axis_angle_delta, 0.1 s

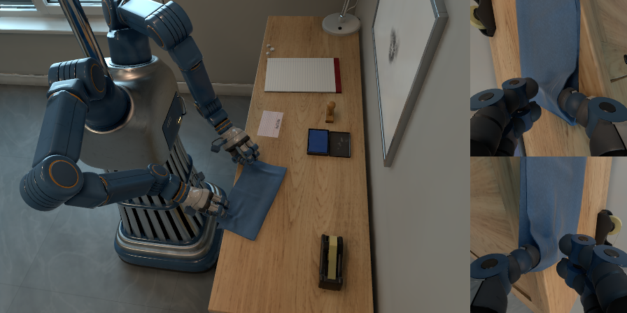R 401 -321 832, 80 -1 -61, 60 -16 79, 18, tips 0 -21 116, 15 19 117, -15 20 117. L 458 -122 839, 62 -48 -61, -63 16 -76, 18, tips 0 21 116, 15 -19 117, -15 -19 117. Camera 632 -872 1811, -17 60 -78, 98 17 -9

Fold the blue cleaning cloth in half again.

right position: -1.3 0.3 -0.1; gripper: 1.8; thumb: 0.0 -0.1 0.0; index: 0.0 0.1 0.0; middle: 0.0 0.0 0.0
left position: -1.4 0.4 0.0; gripper: 1.8; thumb: 0.0 0.0 0.0; index: 0.0 0.0 0.0; middle: 0.0 -0.1 0.0
